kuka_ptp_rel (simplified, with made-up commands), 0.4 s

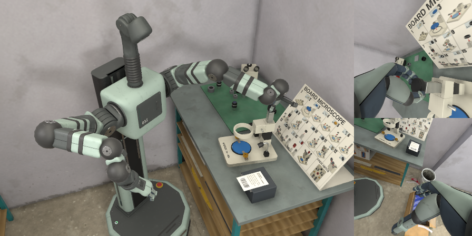R joints 162 57 27 107 63 -49 -75, 378 -307 253, -48 5 -88, 71 60 -35, 81, tips 13 -10 103, 18 89 104, 3 90 105, -11 90 102. L joints 125 -3 -18 60 69 -71 29, 502 404 255, -19 -8 -98, 33 -95 2, 27, tips 13 -19 104, 19 -59 105, 5 -58 105, -8 -37 47. Torso joints 705. Base. Camera 1007 -755 1209, -53 56 -64, 75 67 -4

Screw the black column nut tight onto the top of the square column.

R: PTP_REL {A1 0.13, A2 0.01, A3 0.08, A4 0.16, A5 0.06, A6 0.02, A7 0.16}
L: PTP_REL {A1 20.20, A2 10.11, A3 16.48, A4 28.98, A5 -13.81, A6 36.24, A7 -9.03}
L: GRIP(12.1)
L: SET_thumb({thumb_x -1.4, thumb_y -0.3, thumb_z 0.0})
